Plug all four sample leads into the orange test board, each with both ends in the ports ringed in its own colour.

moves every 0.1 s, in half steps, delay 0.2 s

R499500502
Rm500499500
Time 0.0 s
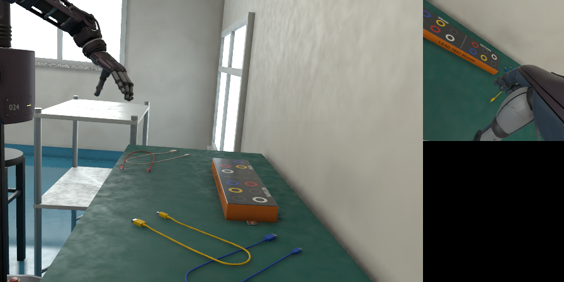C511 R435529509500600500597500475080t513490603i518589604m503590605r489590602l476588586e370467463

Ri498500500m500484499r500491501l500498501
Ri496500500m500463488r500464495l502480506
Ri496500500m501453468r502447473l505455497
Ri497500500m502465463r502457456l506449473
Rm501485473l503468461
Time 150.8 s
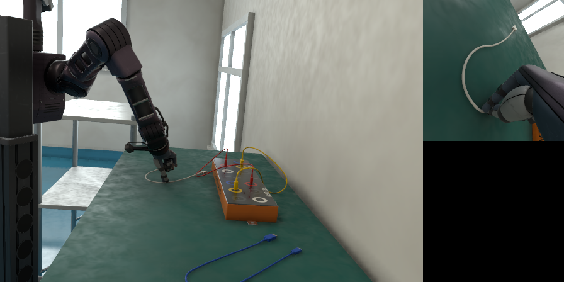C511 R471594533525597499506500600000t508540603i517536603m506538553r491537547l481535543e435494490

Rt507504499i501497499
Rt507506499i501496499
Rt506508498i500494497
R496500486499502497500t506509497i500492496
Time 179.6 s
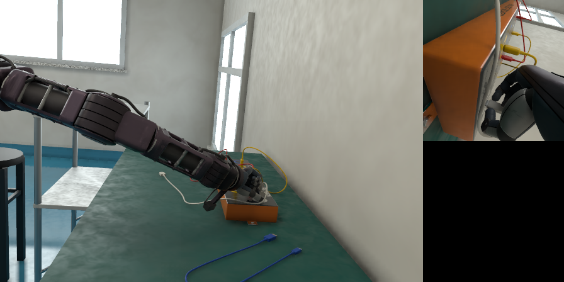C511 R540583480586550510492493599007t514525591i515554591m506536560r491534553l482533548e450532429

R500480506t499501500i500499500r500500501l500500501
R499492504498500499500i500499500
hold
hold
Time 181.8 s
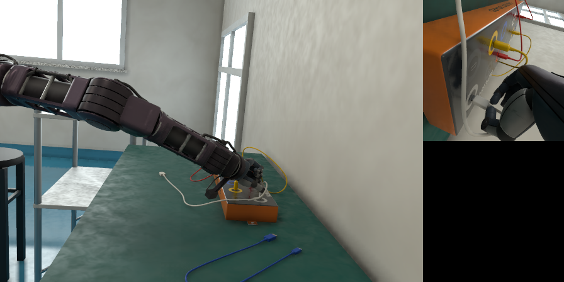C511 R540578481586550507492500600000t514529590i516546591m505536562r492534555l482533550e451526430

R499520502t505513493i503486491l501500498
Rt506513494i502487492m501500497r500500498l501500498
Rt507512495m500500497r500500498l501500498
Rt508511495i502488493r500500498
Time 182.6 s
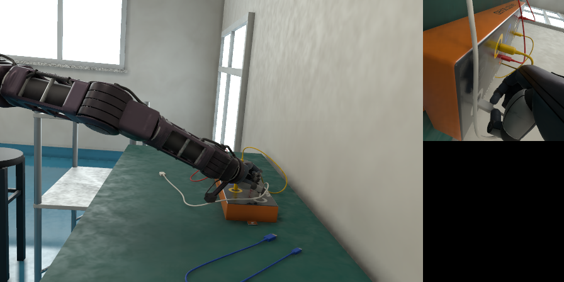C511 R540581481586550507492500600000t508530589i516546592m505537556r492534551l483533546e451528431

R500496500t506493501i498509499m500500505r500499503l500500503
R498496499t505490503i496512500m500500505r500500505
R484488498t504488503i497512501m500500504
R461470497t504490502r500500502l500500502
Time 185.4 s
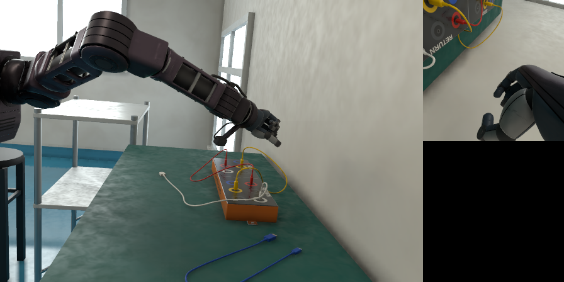C511 R545546472587550495506500600016t514519591i514559592m505536562r492534556l482532550e453497422

hold
hold
hold
R473494529499508502500
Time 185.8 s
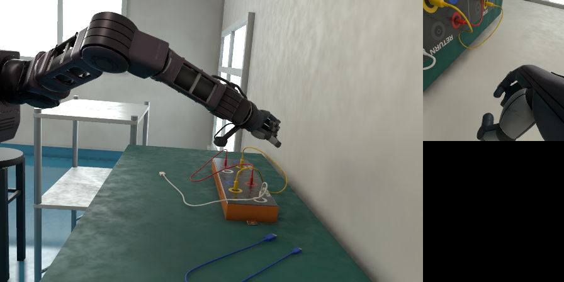C511 R546546473586550495506500600016t514519591i514559592m505536562r492534556l482532550e453497422

R449488554501514504500
R434486566502522513500
R435488564505524523500
R439494563506526530500
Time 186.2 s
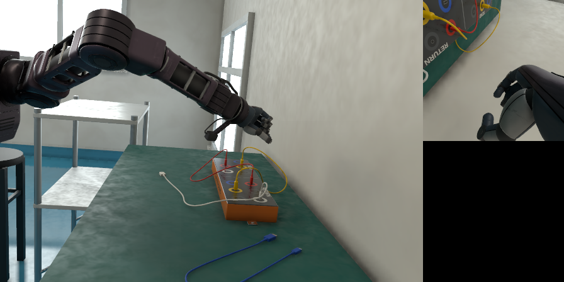C511 R538545480584553488514500599016t514519591i514559592m505536562r492534556l482532550e452495422

R441498564508524532500
R439502563509524533500
R440504561510524531500
R438506561512524532500
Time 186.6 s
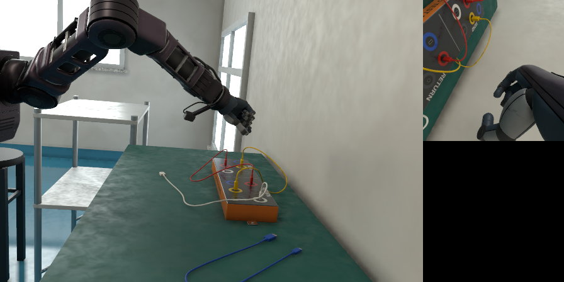C511 R526545492567570478531500595016t514519591i514559592m505536562r492534556l482532550e453484431

R441508560513524530500
R441510560515524531500
R443514558515524529500
R443516558517522529500
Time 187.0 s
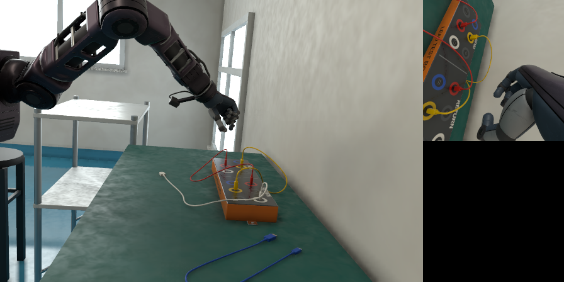C511 R515546502550583475545500589016t514519591i514559592m505536562r492534556l482532550e455481437

R441518558520522528500
R445520555520522526500
R445524555520524526500
R445526553522524527500
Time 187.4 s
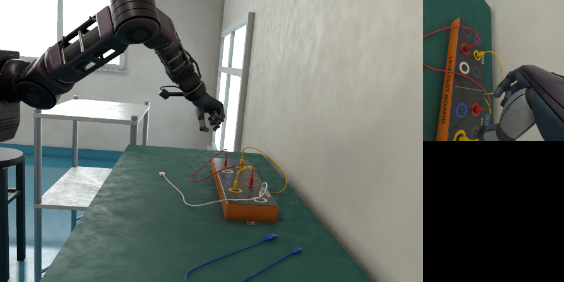C511 R501551515526595481560500580016t514519591i514559592m505536562r492534556l482532550e461484443

R446528551525522526500
R448532550525522524500
R449536548525522524500
R449540548525522524500
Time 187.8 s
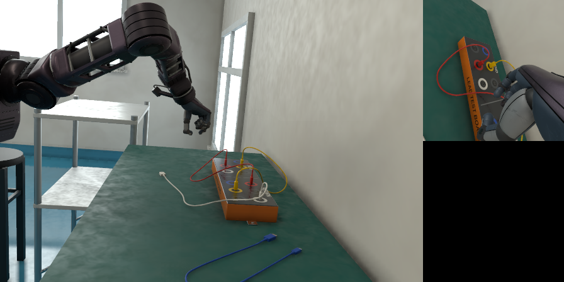C511 R491556525507600494572500569016t514519591i514559592m505536562r492534556l482532550e466490447

R452542545526522522500
R456546542527522520500
R456550540529524519500
R458556536530524517500
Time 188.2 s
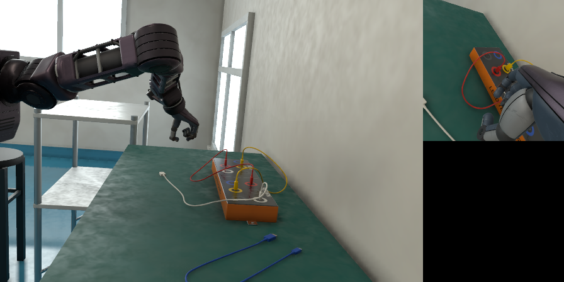C511 R482564533493599509581500559016t514519591i514559592m505536562r492534556l482532550e470497451

R462562535530522517500
R465570532533522516500
R469574527531520515500
R475574523526514511500
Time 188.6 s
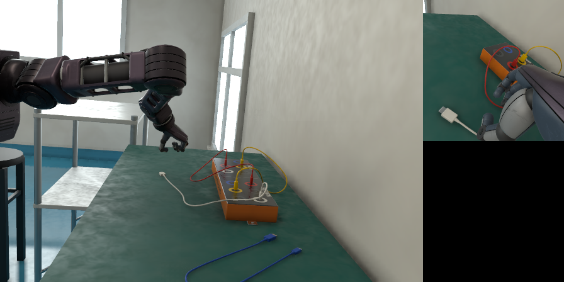C511 R473577542484593534590500544016t514519591i514559592m505536562r492534556l482532550e476510457

R483568517516508508500
R490544509
hold
hold
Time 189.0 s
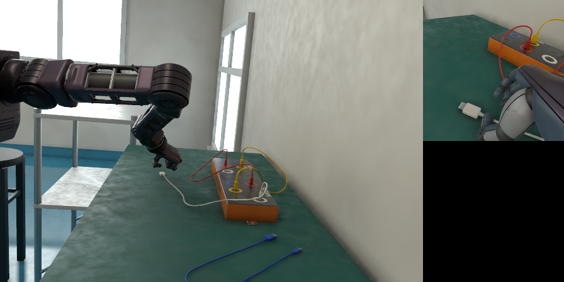C511 R470589546481587546592500538016t514519591i514559592m505536562r492534556l482532550e478517462

hold
hold
hold
R500500500
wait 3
R493510514
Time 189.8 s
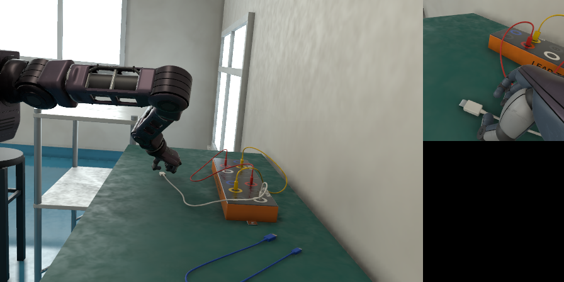C511 R470590546481587546593500538016t514519591i514559592m505536562r492534556l482532550e478518463

R488520528
R487526531
R489524526501498498500
R490520516
R492514510
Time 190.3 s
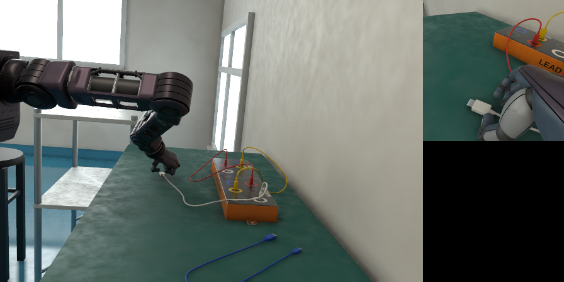C511 R468593550481587546593500538016t514519590i514559592m505536562r492534556l482532550e478522467

R496510505
hold
R498502499
hold
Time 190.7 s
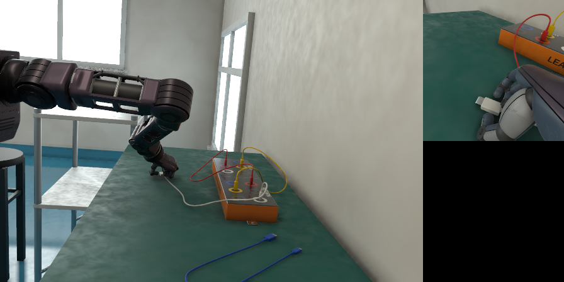C511 R467597552481587546592500538016t514519591i514559592m505536562r492534556l482532550e478526470

hold
Ri499500500
hold
R498502499t499500500
hold
R496502499
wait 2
Ri500499500
Rt500505500i500495500
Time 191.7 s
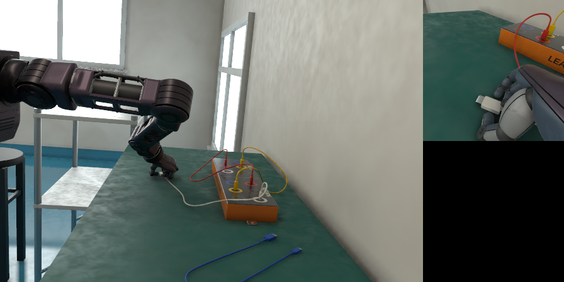C511 R467597552481587546592499539015t514520590i514560591m505536562r492534556l482532550e478526470

hold
Ri500495500
R499502502i501495500
Ri501495500
Rt499498500i500495500
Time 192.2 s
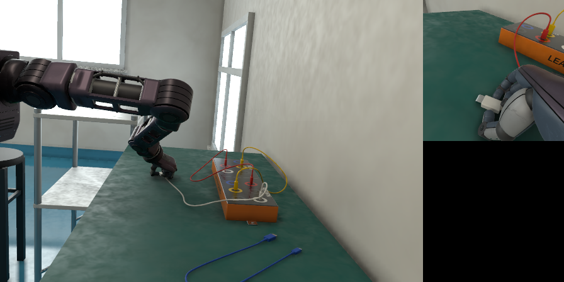C511 R467597552481587546592500539009t515524590i515554591m505536562r492534556l482532550e478526470

Rt499497500i500495500
Rt500505498i501495497
Rt502518493i503486491m500500498r500500498l500501498
Rt503527485i505480484m500500497l501500498
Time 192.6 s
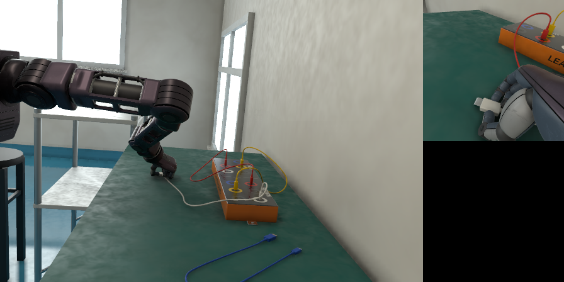C511 R467597552481587546592499539008t515522590i515550592m505536562r492534556l482532550e478526470

Rt504528482i506477480r500500497l501500498
Rt504529480i506475479m500500497l501500498
Rr500500498
Rm500500497r500500498l500500498
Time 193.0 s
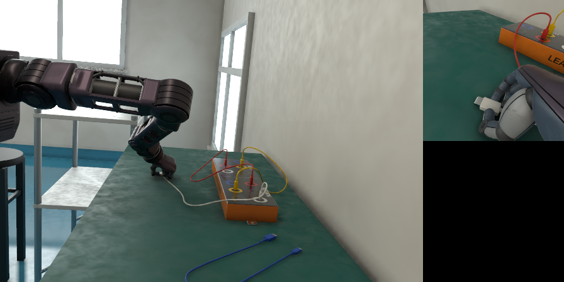C511 R467597552481587546592500539005t516525591i515550592m505536559r492533553l483533547e478526470

Rt502528479i506475478r500500498l500500498
R499496502
R502476501m500500498r500500498l500501498
R504450501498500499500t502526480i506475479m500500498r500500498
R508432501489494494500t501522485i505478484m500500498r500500498
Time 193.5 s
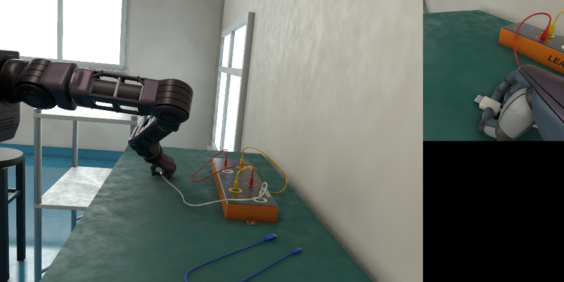C511 R467597552481587546592500539004t517526591i515550592m505536556r492533551l483533545e478526470

R513430500476486489500t500518489i504481488m500500498r500501498l500501498
R519440500469478485500t499513492i503485491m500500498
R521452501469476485500m500501498
R523460500470474483500r499501499l500501500
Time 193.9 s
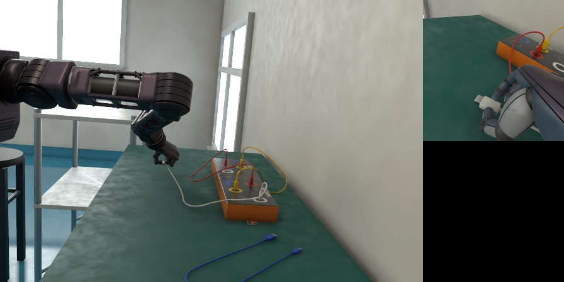C511 R469586552483591539591499542004t517526591i515550592m505537554r492534548l482534543e478521467

R526466499473476482500
R527470497473476480500
R529474497474476478500
R529478497474474478500
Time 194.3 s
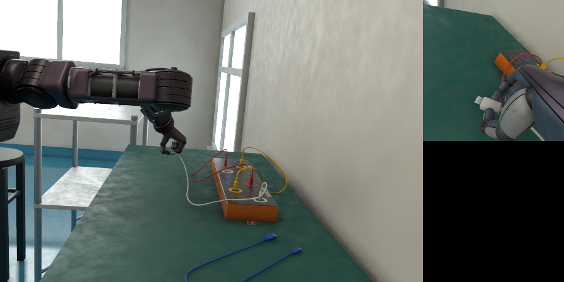C511 R474578551489598517582500557005t515526591i515550592m505537552r492535547l482535542e478519466

R529480497474474478500
R529482497475474476500
R529484496478474473500
R529488496478476473500
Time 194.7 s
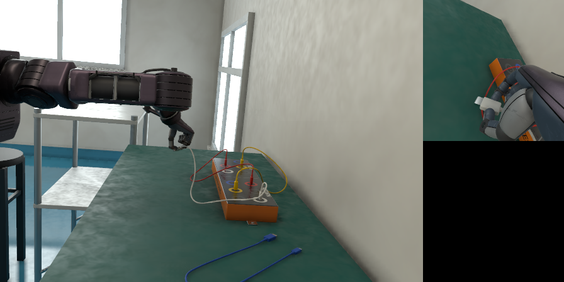C511 R481573550504600496570500572005t515526590i515550592m505538552r491535547l482536542e478520468

R532488494480476472500
R532490494480476472500
R532492494482474472500
R530492494483474471500
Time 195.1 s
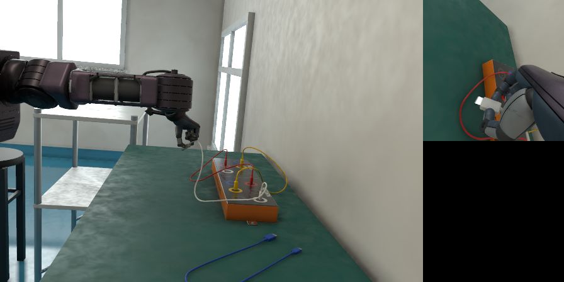C511 R487570548521597485558500581005t515526590i515550592m505538552r491535547l482536542e478521469

R532494492485474469500
R532496492487474470500
R532498492487474470500
R532498492488474468500
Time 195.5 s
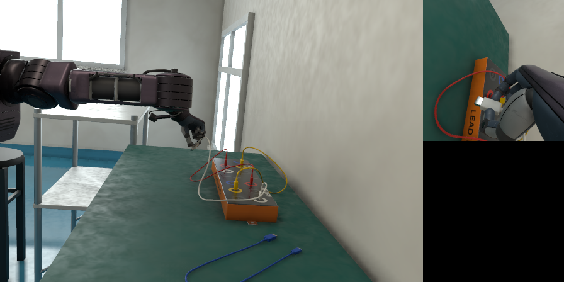C511 R495569547543588480543500590005t515526590i515550592m505538552r491535547l482536542e478520468

R532500492490474469500
R533502491492474469500
R533502491494474468500
R534506489496474469500
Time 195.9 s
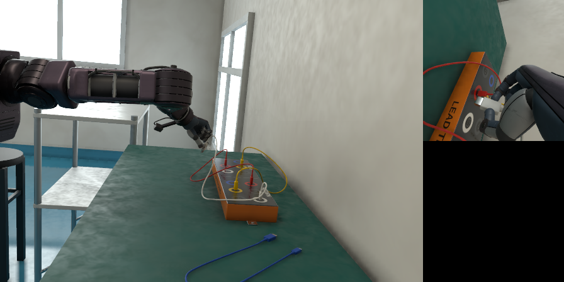C511 R503568545563575483526500597005t515526590i515550592m505538552r491535547l482536542e478518466

R536508489498472470500e496492482
R542512489499472472500
R546518491501472475500
R548528490499478485500
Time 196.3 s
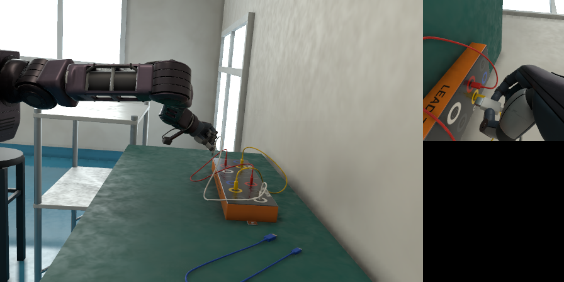C511 R511569544582558496505500600005t515526590i515550592m505538552r491535547l482536542e477515461

R545534493
R529524496
hold
hold
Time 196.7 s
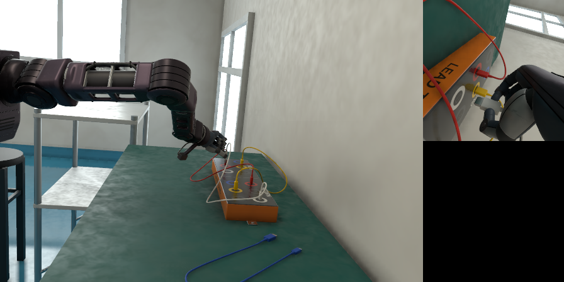C511 R521575542586550506493500600005t515526590i515550592m505538552r491535547l482536542e477515461

hold
hold
hold
R499496502
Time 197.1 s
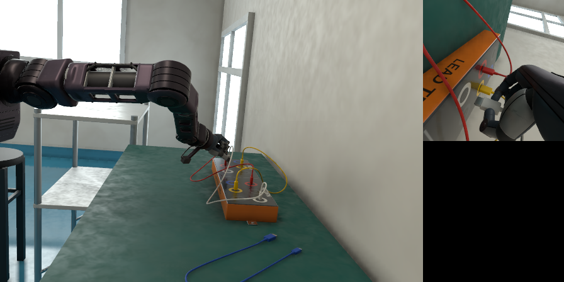C511 R522575542586550506493500600005t515526590i515550592m505538552r491535547l482536542e477515461

hold
hold
hold
R499506502504496501500
R500514500509492503500
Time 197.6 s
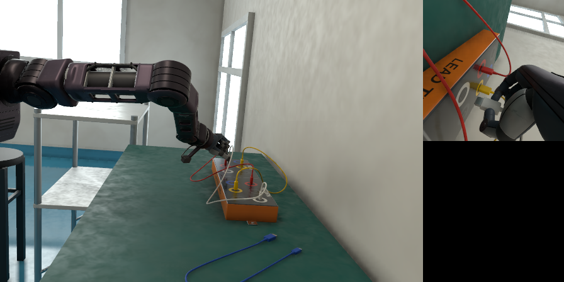C511 R522575542586550506493500600005t515526590i515550592m505538552r491535547l482536542e477515461

R500518500511490504500
R499516497509490503500
R498514499506494502500
R498510499
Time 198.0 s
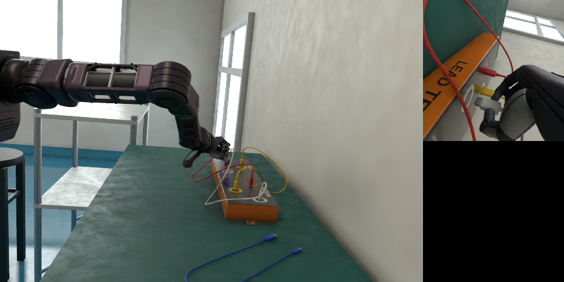C511 R522577542585551513488494599005t515526590i515550592m505538552r491535547l482536542e477516460

R497508501t500514494i503485490m500500501r500501500
R497506501t501515493i503485491
R497506501
R497506501
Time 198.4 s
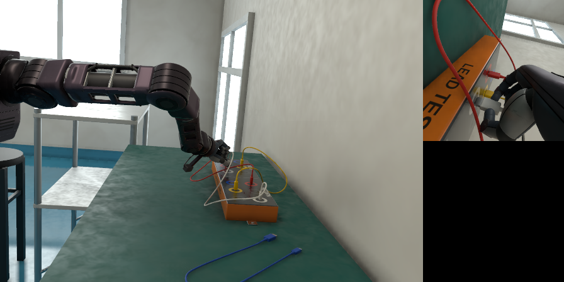C511 R522580542584552516486492599006t514525591i516550592m505537552r491535547l482536542e477517460

hold
Rt502517491i503483489
R500502500t503520489i504481487
Rt504522487i505479485
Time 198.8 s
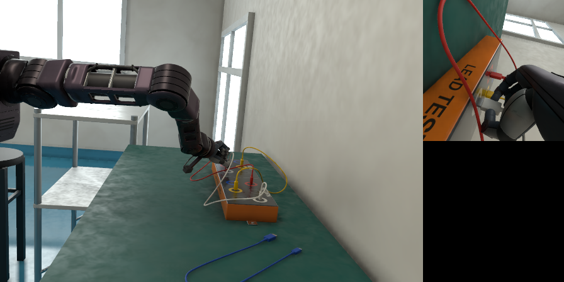C511 R522581542584552516486492599005t514526591i515550592m505538553r492536547l482536542e477517461

Rt504525485i505477482
Rt504527482i506475479
Rt505529479i507473476
R497502501
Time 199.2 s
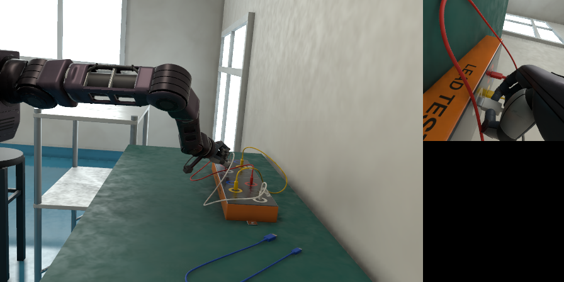C511 R522581542584552516486492599005t514526591i515550593m505538553r492536547l482536542e477518461

R497504501
R497506501i507472475
R500510500
R500512500
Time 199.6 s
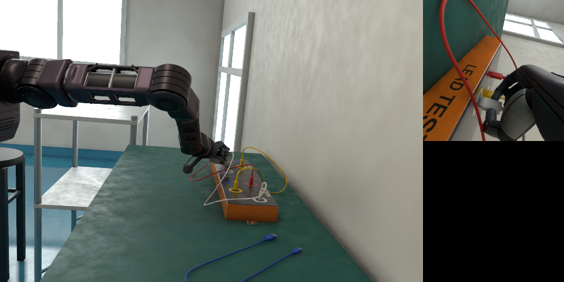C511 R522581542584552516487492599004t513527591i515551593m505538553r492536547l482536542e477518461

R498516499
R498516499
R500512500
hold
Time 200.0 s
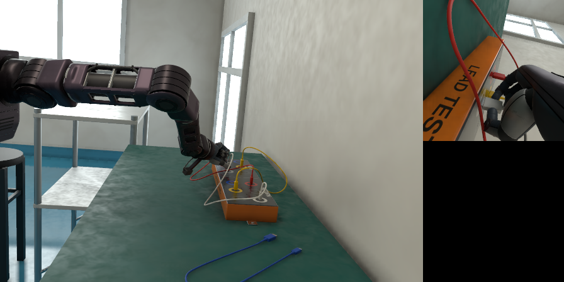C511 R522582542584551516487492599004t512528590i515553593m505538553r492536547l482536542e478518461

hold
R500510500
hold
R500512500
R500514500
hold
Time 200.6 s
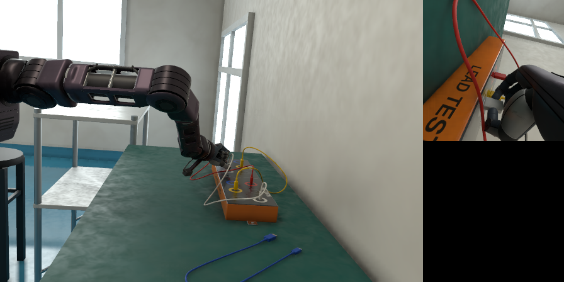C511 R522582542584551516487492599004t512529590i515553593m505538553r492536547l482536542e478518461

hold
hold
hold
R497512501
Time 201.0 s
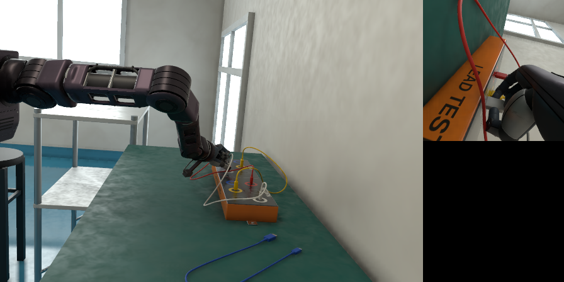C511 R522583542584551516487492599003t511530589i514553593m505538553r492536547l482536542e478519462

R497514501
hold
R497516501
Rt508525483i508469474
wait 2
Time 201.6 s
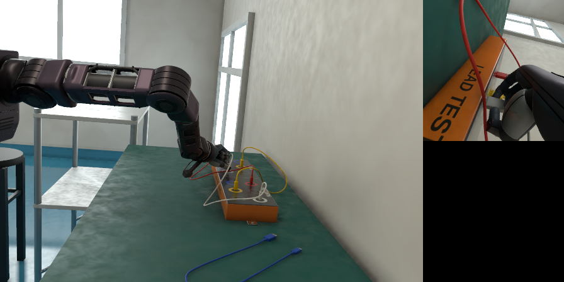C511 R522583541585551516487491599003t510530588i514554593m505538553r492536547l482536542e478519462

R499508502t508522485i507471477m500500501l500500501
R499502502t506511495i504481488m500499504r500500503
R499500502t505497503i501497497m500501506r500498507l501497504
R497498501t504492502i500503498m500499508r500499505l501498506
R499486502494502498500t503492502i499504499
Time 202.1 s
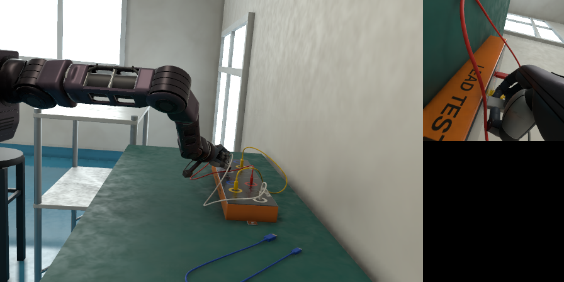C511 R522583541584551516487492599002t510530588i515554593m505537554r492536548l482536543e478519461

R500466506491506497500t502493501i499505500r500500502l500500503
R499458508489508494500t501497500i500502500
R495462507489508494500t500500499r500500502l500500501
R497478503t499501500i500499500l500500501
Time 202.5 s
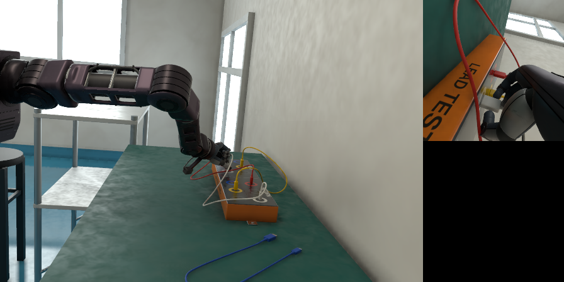C511 R523581542585551512489495599012t514522591i514557592m505536562r492534553l482533549e477517461

Rr500500501
R500498500
hold
hold
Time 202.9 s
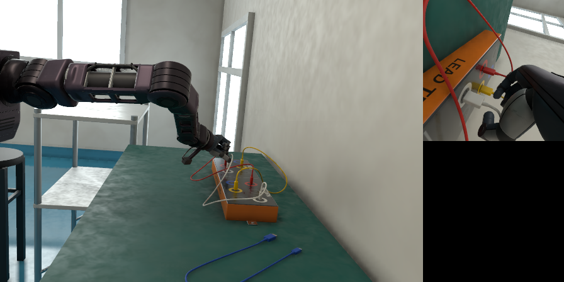C511 R522576542587550507492500600012t514522591i514557591m505536562r492534555l482533550e477516461

R498504499t501505500i501495500
R498508499
R498508499i500495500
R498506499i500495500
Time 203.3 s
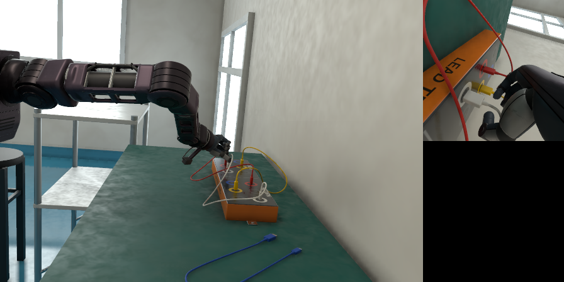C511 R522576542587550507492500600011t514523591i514556592m505536562r492534555l482533550e477516461

R497504501i501495500
R497504501t499497500i500499500
R499504502t500503498i501496498r500500499l500500499
R499506502t500503500i500499500r500499500l500499500
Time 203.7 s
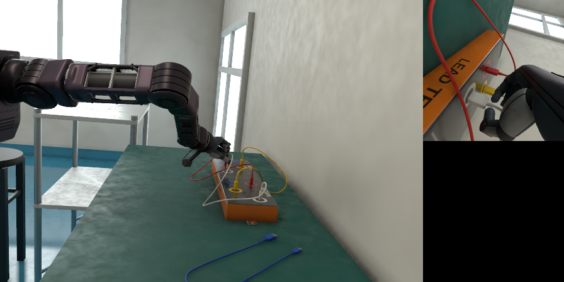C511 R522577542587550507492500600003t515527591i515549592m505536562r492534555l482533550e477517461

R499510502t500500499i499500500
R497514501t501504498i501496498m500500499r500500499l500500499
R498518499t501511494i502489494m500500498r500500498l501500498
R498520499t502516492i503485491m500500497r500500497
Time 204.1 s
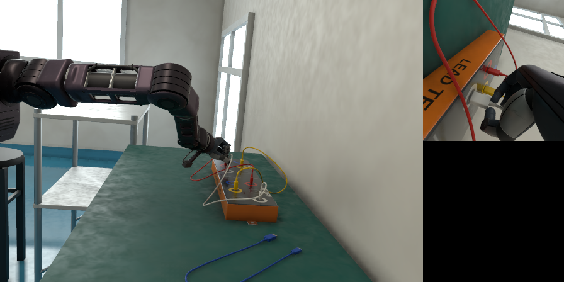C511 R523578542587549507492500600002t515527590i515548591m505536562r492533555l482532550e477517462

R497522501m500500497l501501498
Rt502516491i502486492m500500497r500500498l501500498
Rm500500497r500500498
Rt502516491r500500498l500500498
